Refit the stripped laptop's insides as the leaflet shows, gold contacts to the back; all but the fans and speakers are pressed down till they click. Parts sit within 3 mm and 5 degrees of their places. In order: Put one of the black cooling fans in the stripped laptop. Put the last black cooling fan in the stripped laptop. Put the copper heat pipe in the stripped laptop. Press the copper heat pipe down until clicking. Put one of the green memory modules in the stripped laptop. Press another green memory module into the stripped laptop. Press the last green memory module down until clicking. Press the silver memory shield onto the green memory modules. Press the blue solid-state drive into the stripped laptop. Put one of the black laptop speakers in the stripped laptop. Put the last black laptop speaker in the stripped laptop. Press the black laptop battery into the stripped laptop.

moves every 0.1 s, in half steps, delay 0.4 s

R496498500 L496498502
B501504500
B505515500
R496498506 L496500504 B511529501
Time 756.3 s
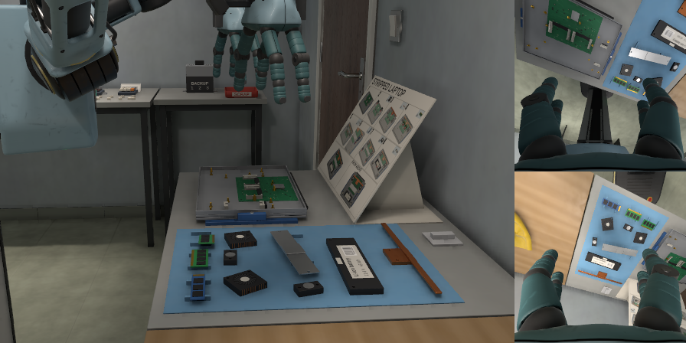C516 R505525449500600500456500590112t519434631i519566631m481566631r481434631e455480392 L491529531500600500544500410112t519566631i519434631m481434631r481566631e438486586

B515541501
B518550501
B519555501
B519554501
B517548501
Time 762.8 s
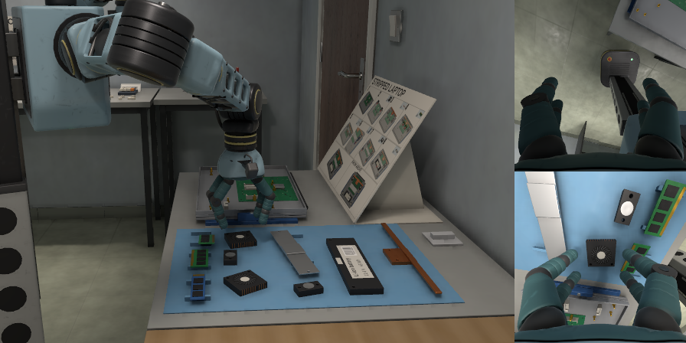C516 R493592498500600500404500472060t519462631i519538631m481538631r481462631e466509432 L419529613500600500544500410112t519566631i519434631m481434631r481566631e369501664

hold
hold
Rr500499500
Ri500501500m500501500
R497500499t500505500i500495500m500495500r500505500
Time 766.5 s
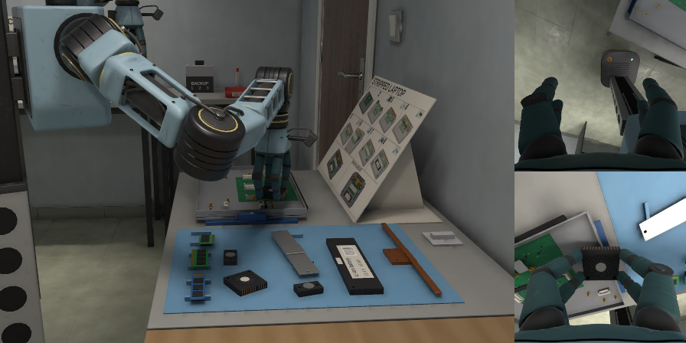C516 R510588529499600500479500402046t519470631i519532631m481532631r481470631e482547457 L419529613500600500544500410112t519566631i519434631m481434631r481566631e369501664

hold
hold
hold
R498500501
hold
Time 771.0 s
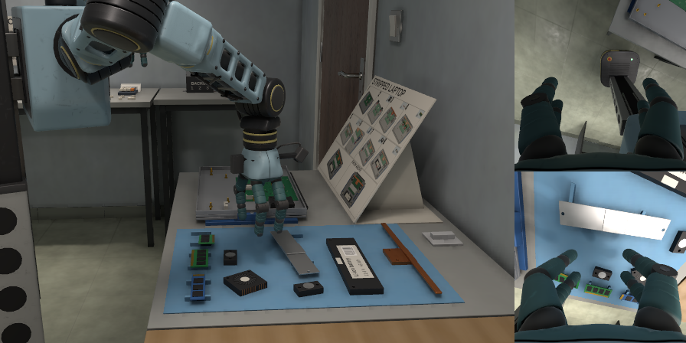C516 R501588480500600500541500409061t519461631i519538631m481539631r481462631e457495431 L419529613500600500544500410112t519566631i519434631m481434631r481566631e369501664

R493518473498494501500
hold
hold
hold
hold
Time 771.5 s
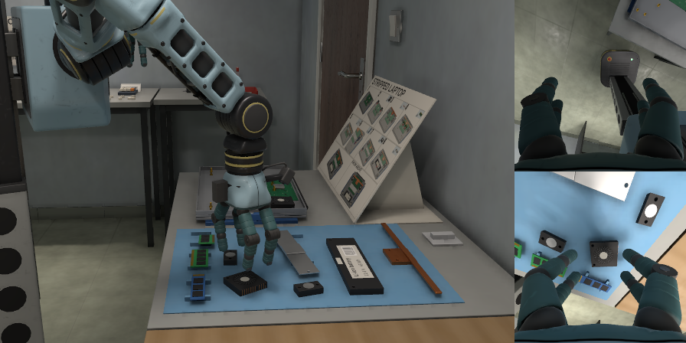C516 R496591455500600501554500416061t519461631i519538631m481539631r481462631e446483432 L419529613500600500544500410112t519566631i519434631m481434631r481566631e369501664

hold
hold
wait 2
R498520501
R501542502500498500500
R501554502
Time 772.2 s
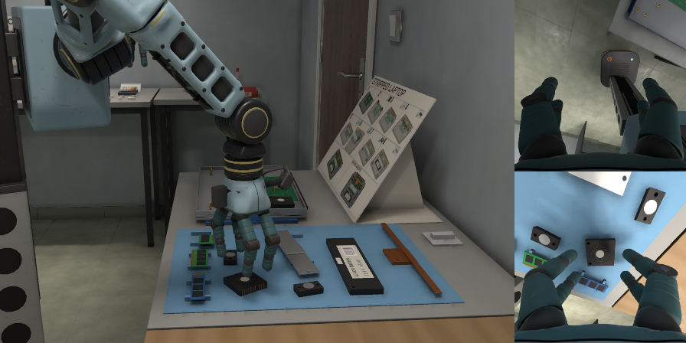C516 R496592454500600500555500416061t519461631i519538631m481539631r481462631e446483432 L419529613500600500544500410112t519566631i519434631m481434631r481566631e369501664

R500550500
R497532499
hold
hold
hold
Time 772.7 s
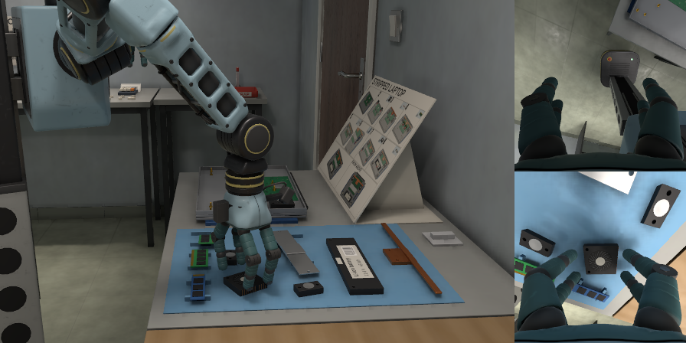C516 R496599454500600500555500417061t519461631i519538631m481539631r481462631e450487431 L419529613500600500544500410112t519566631i519434631m481434631r481566631e369501664

hold
Rt500505500i500495500m500495500r500505500
hold
Rt500505500m500495500
Rt500505500i500495500m500495500r500505500
Rt500505500i500495500m500495500r500505500
Rt500505500i500495500m500495500r500505500
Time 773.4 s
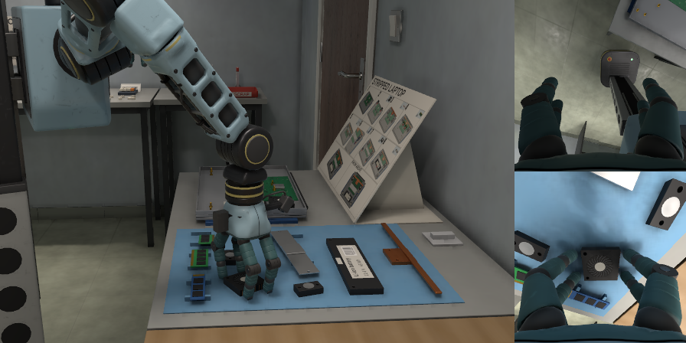C516 R496602454500600500555500417061t519462631i519539631m481538631r481462631e452489431 L419529613500600500544500410112t519566631i519434631m481434631r481566631e369501664

Rt500505500i500495500m500499500r500505500
Rt500499500i500495500r500499500
Rt500503499i500495499m500494499r500505499
Rt500508499i500487498m500486498r500513498
Rt500514497i500480495m500479495r500521495
Ri500479495m500479495r500521495
Rt500513497
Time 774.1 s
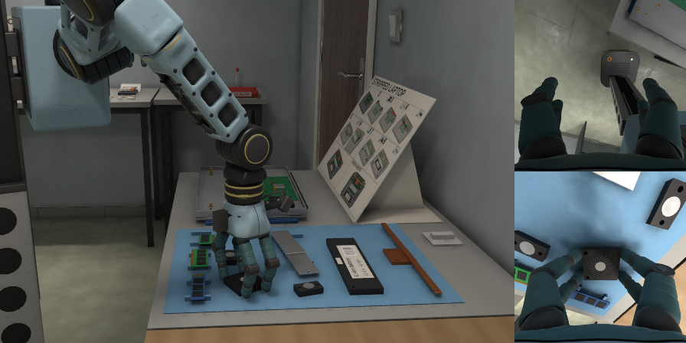C516 R496602454500600500555500417050t519468631i519534631m481534631r481468631e452489431 L419529613500600500544500410112t519566631i519434631m481434631r481566631e369501664

R500494500
R500486500
R500472500
R498462501
R496470501
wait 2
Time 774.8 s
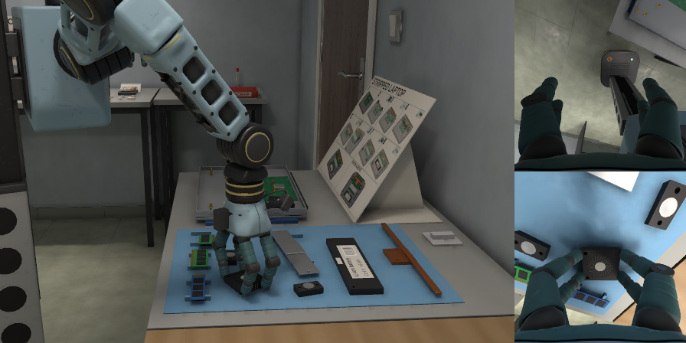C516 R496601454500600500555500417047t519470631i519533631m481532631r481469631e451488431 L419529613500600500544500410112t519566631i519434631m481434631r481566631e369501664

hold
R500472511500498500500
R502448532500494500500
R504446574500484500500
R508466615500476500500
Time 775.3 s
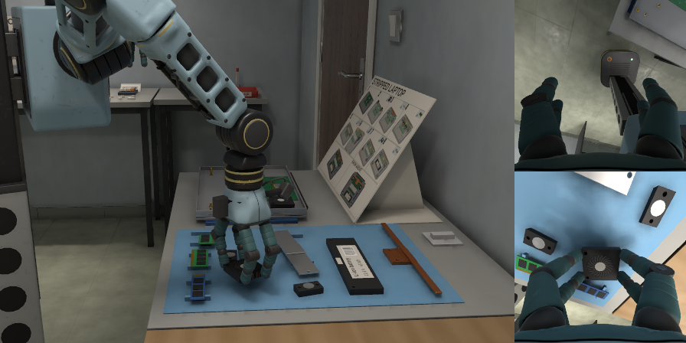C516 R496596454500600500555500417047t519470631i519533631m481532631r481469631e449485432 L419529613500600500544500410112t519566631i519434631m481434631r481566631e369501664

R511486640500470500500e556560490
R515496649502468499500
R515498649502468499500
R513498650502468499500
R513498650502468499500
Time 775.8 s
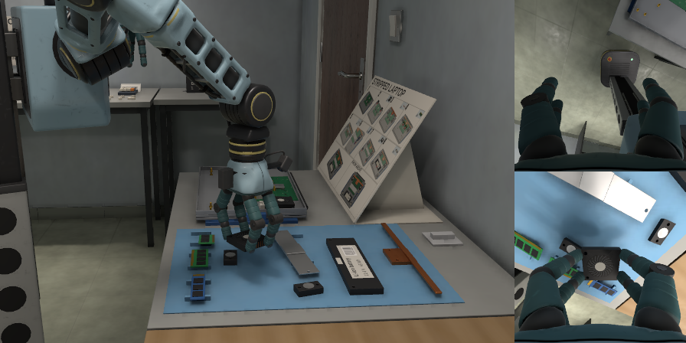C516 R497588469500600499564500423047t519470631i519533631m481532631r481469631e449484432 L419529613500600500544500410112t519566631i519434631m481434631r481566631e369501664

R514498652502468499500e584712570
R512500653502468499500
R511500655502468499500
R509500656500468500500
R508498654500466500500e568558647
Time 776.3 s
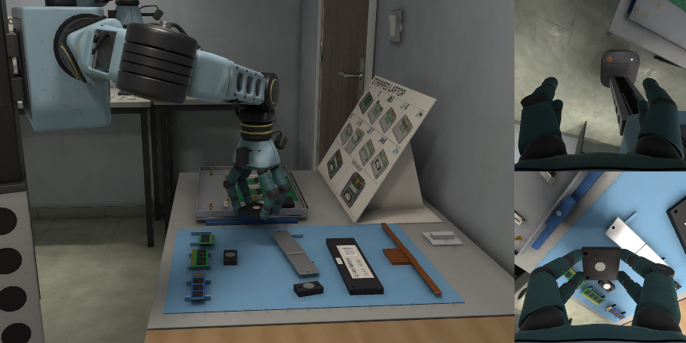C516 R501588503500600500581500442046t519470631i519533631m481532631r481469631e468515433 L419529613500600500544500410112t519566631i519434631m481434631r481566631e369501664

R510498653501466497500e566514642
R511498651501466497500e556494639
R511500651501466497500e540490643
R511500651502466499500e524490646
R513500650502466499500e511484646
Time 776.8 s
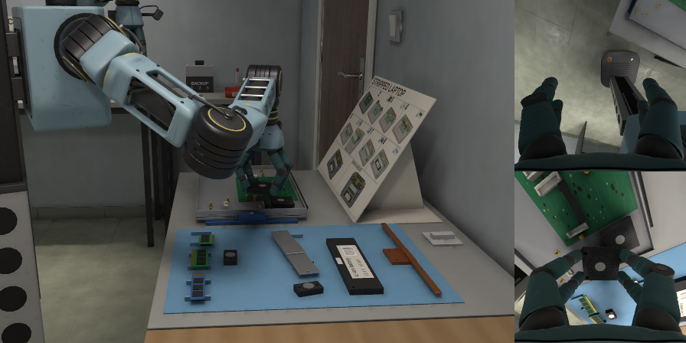C516 R504588537499600500593501464046t519470631i519533631m481532631r481469631e485547462 L419529613500600500544500410112t519566631i519434631m481434631r481566631e369501664

R513500650504468499500e498478645
R514502647504468499500
R512506637503470497500
R510518606503476497500
R507528571503484497500
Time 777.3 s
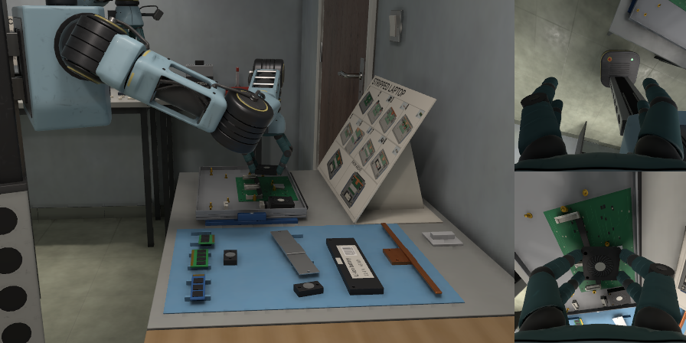C516 R507588572499600499599501489046t519470631i519533631m481532631r481469631e493546495 L419529613500600500544500410112t519566631i519434631m481434631r481566631e369501664

R505524533
R504512509504496499500
hold
hold
hold
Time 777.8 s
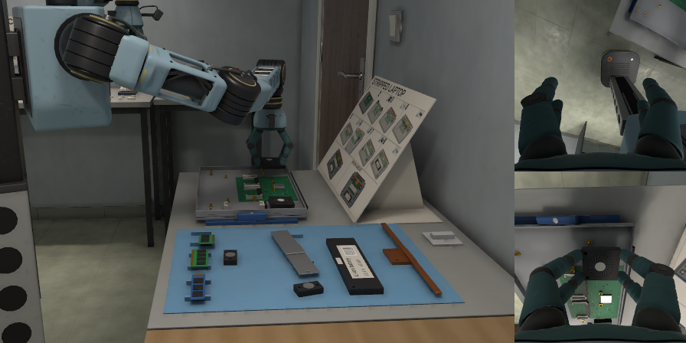C516 R509591598499600499600501507046t519470631i519533631m481532631r481469631e488539523 L419529614500600500544500410112t519566631i519434631m481434631r481566631e369501664

hold
hold
R500500496
hold
R501500497
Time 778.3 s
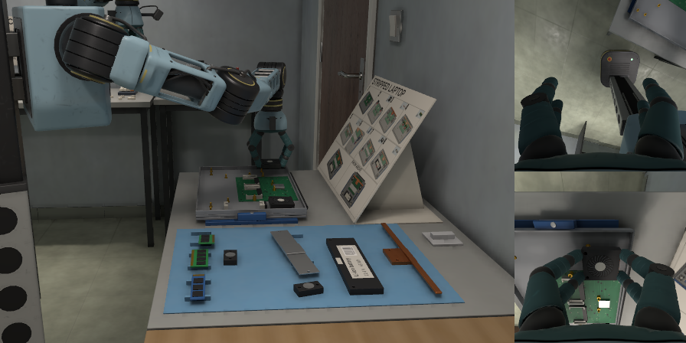C516 R509592598500600500600500509046t519470631i519533631m481532631r481469631e487539525 L419529613500600500544500410112t519566631i519434631m481434631r481566631e369501664

hold
hold
R499498496
hold
hold
hold
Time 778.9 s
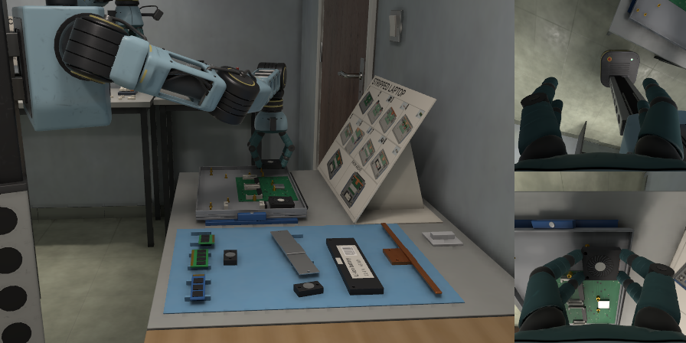C516 R510592598500600500600500509046t519470631i519533631m481532631r481469631e487539525 L419529613500600500544500410112t519566631i519434631m481434631r481566631e369501664

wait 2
R499502496
R496504495
R496508495
R496510495
R499514496
R499514496
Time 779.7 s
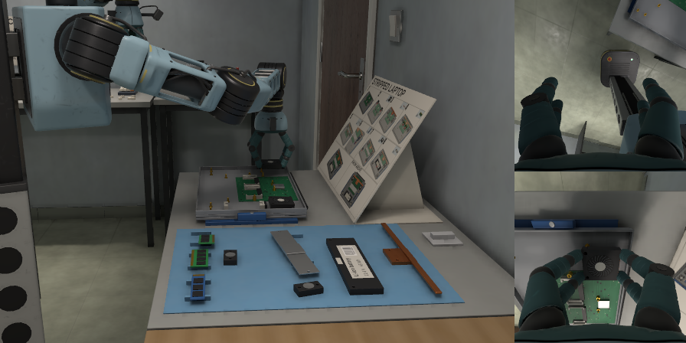C516 R510592598500600500600500509046t519470631i519533631m481532631r481469631e487539524 L419529613500600500544500410112t519566631i519434631m481434631r481566631e369501664

R499512496
R499510498
R499508498
R499506498
hold
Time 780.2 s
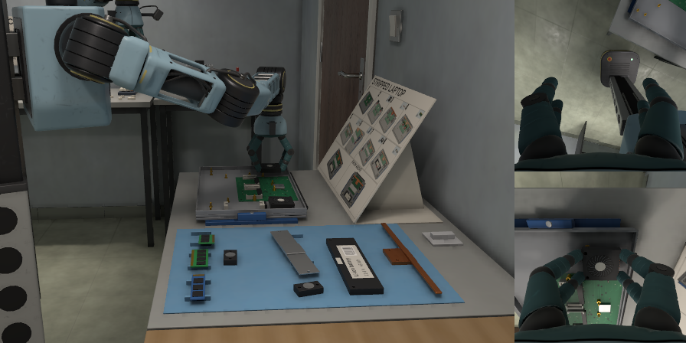C516 R509595598500600500600500508046t519470631i519533631m481532631r481469631e487540524 L419529613500600500544500410112t519566631i519434631m481434631r481566631e369501664

hold
hold
Rt500506499i500490499m500489498r500510498
Rt500499500i500499500m500499500r500499500
Rt500498500i500502500m500502500r500498500
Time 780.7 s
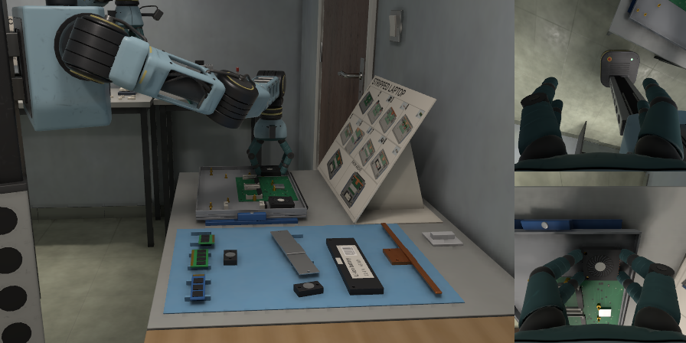C516 R509597598500600500600500509046t519470631i519533631m481532631r481469631e487541524 L419529613500600500544500410112t519566631i519434631m481434631r481566631e369501664

Rt500496500i500504500m500504500r500496500
Rt500496500i500504500m500504500r500496500
hold
Rt500497500i500501500
hold
Rr500499500
hold
R500484494
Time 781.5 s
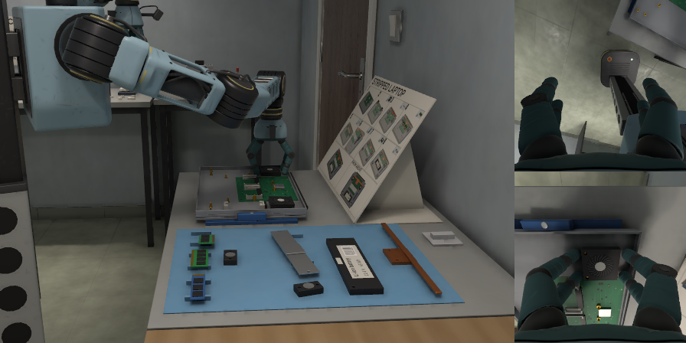C516 R509597598500600500600500509058t519464631i519537631m481537631r481464631e487541524 L419529613500600500544500410112t519566631i519434631m481434631r481566631e369501664

R498460490500502500500
R502446462500520500500
R509452416500550500500e531514421
R518468374500574500500e530532382
R521484349500588500500
R521496338498594501500
R520500337498596501500e504512354
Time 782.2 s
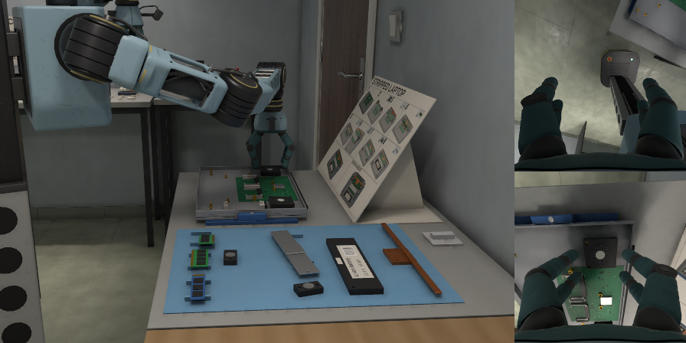C516 R510591594500600500600500501058t519463631i519537631m481537631r481463631e489539522 L419529613500600500544500410112t519566631i519434631m481434631r481566631e369501664

R519502339498596501500e496498355
R519500339499596503500
R519500339499598503500
R521500338499598503500
R521502338497596503500
